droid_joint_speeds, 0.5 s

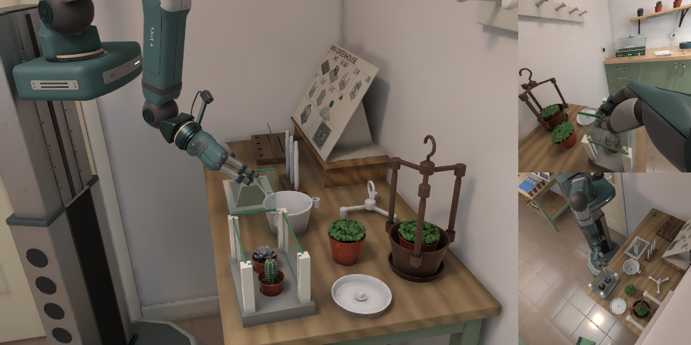R joints 24 58 137 -74 63, 488 -151 234, 72 27 -64, 35 -94 0, 0, tips 15 42 124, 23 55 125, 6 54 124. Torso joints 917. Base. Camera 679 -990 652, -18 88 -43, 98 17 -5

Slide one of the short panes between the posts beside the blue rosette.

[-0.03, 0.08, -0.07, -0.05, 0.06, 1.00, 0.000, 0.000, 0.000, 0.000, -0.002, -0.001, 0.000, 0.000, 0.000, 0.000, 0.000, 0.000, 0.000]
